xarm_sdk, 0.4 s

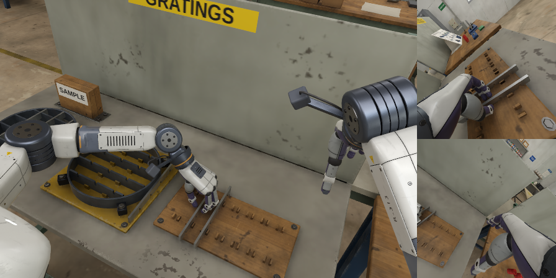R 556 -284 336, 0 0 -100, 100 0 0, 96, tips 15 -12 123, 21 106 124, 4 106 125, -13 107 122, -28 104 102. L 580 -6 26, 0 -5 -100, 0 100 -5, 16, tips 15 -31 125, 23 -62 125, 6 -62 125, -10 -40 66, -21 -39 60. Camera 56 -243 734, 71 31 -63, 45 -89 7
right.set_servo_cartesian([556.3, -284.4, 336.0, -180.0, 0.0, 90.0])
right.set_gripper_position(850)
right.move_thumb(14.9, -12.0, 123.1)
right.move_index(21.1, 105.6, 124.2)
right.move_middle(3.9, 106.3, 125.3)
right.move_ring(-12.6, 106.7, 121.6)
right.move_little(-28.1, 104.4, 102.2)
left.set_servo_cartesian([579.5, -6.3, 25.6, -176.9, -0.3, 180.0])
left.set_gripper_position(140)
left.move_thumb(15.1, -31.4, 124.6)
left.move_index(23.5, -62.2, 125.5)
left.move_middle(6.2, -62.2, 125.3)
left.move_ring(-9.7, -40.3, 66.0)
left.move_little(-21.3, -39.3, 59.8)

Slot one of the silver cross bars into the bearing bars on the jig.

right.set_servo_cartesian([556.0, -284.6, 336.0, -179.9, 0.0, 90.0])
left.set_servo_cartesian([579.5, -6.3, 19.6, -176.9, -0.2, 180.0])
left.set_gripper_position(0)
left.move_thumb(15.2, -40.8, 124.6)
left.move_index(23.4, -53.5, 125.5)
left.move_middle(6.2, -53.4, 125.3)
left.move_ring(-9.7, -39.8, 65.7)
left.move_little(-21.1, -39.3, 59.8)
